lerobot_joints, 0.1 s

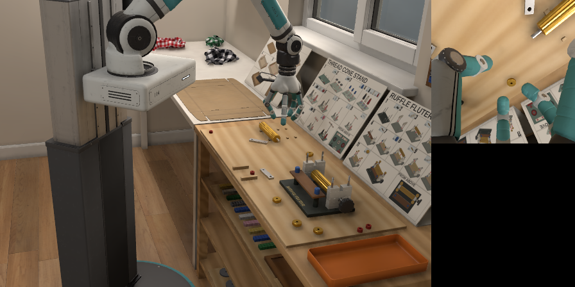R joints -52 45 98 -1 37 20, 405 433 156, 1 -1 -100, 84 54 0, 53, tips 0 -35 146, 113 -37 129, 20 28 146, -20 28 146, -113 -37 129. Torso joints 767. Base. Camera 838 -1255 792, -35 85 -40, 92 39 3
{"j1.pos": -51.7, "j2.pos": 44.7, "j3.pos": 98.1, "j4.pos": -1.2, "j5.pos": 37.2, "j6.pos": 19.6, "grip.pos": 34, "thumb_x.pos": 0.0, "thumb_y.pos": -34.8, "thumb_z.pos": 146.3, "index_x.pos": 112.6, "index_y.pos": -36.6, "index_z.pos": 129.4, "middle_x.pos": 20.2, "middle_y.pos": 28.0, "middle_z.pos": 146.3, "ring_x.pos": -20.1, "ring_y.pos": 27.8, "ring_z.pos": 146.4, "little_x.pos": -113.2, "little_y.pos": -36.8, "little_z.pos": 128.7, "t1.pos": 766.5, "forward.pos": 0.0, "left.pos": 0.0, "turn_left.pos": 0.0}

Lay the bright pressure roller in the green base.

{"j1.pos": -57.4, "j2.pos": 49.7, "j3.pos": 91.9, "j4.pos": -0.5, "j5.pos": 38.3, "j6.pos": 22.1, "grip.pos": 34, "thumb_x.pos": 0.0, "thumb_y.pos": -34.9, "thumb_z.pos": 146.3, "index_x.pos": 112.0, "index_y.pos": -36.5, "index_z.pos": 129.8, "middle_x.pos": 19.8, "middle_y.pos": 28.0, "middle_z.pos": 146.1, "ring_x.pos": -19.9, "ring_y.pos": 27.2, "ring_z.pos": 146.2, "little_x.pos": -111.9, "little_y.pos": -36.4, "little_z.pos": 130.2, "t1.pos": 766.4, "forward.pos": 0.1, "left.pos": -0.1, "turn_left.pos": 0.0}
